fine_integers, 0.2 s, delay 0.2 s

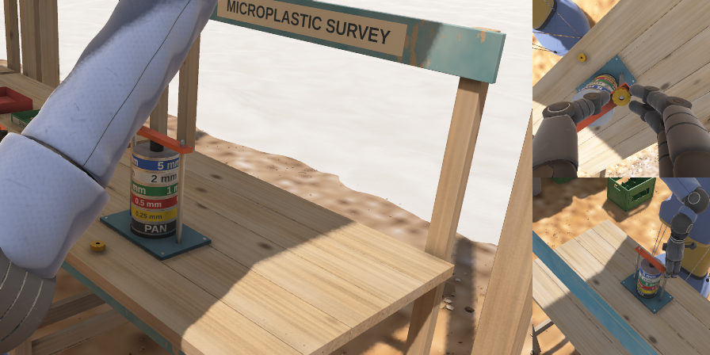R 670 233 259, -1 0 -100, 71 70 0, 31, tips 0 -30 176, 15 23 178, -15 24 178. Base. Camera -196 -837 652, 74 58 -36, 64 -76 9
66973,23335,25901,-12154,-28908,15,3112,0,-3003,17570,1517,2300,17817,-1517,2420,17789,0,0,0

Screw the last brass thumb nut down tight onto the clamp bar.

66984,23424,26125,-12156,-28911,27,3904,0,-3103,17670,1517,3001,17785,-1517,3041,17805,-4,6,2
